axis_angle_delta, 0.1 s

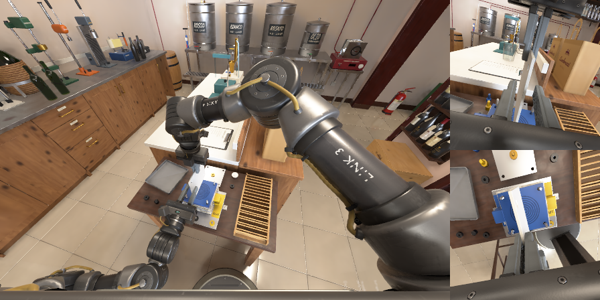R 503 120 1116, 0 0 -100, -26 -97 0, 3. L 439 136 1075, 97 -26 0, -26 -97 0, 26. Base. Head 0 46. Camera 131 0 1617, 70 0 -72, 0 -100 0

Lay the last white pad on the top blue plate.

right position: 0.0 0.0 0.0; gripper: 0.0
left position: 0.0 0.0 0.0; gripper: 0.0
base: 0.0 0.0 0.0
head: -0.1 0.0
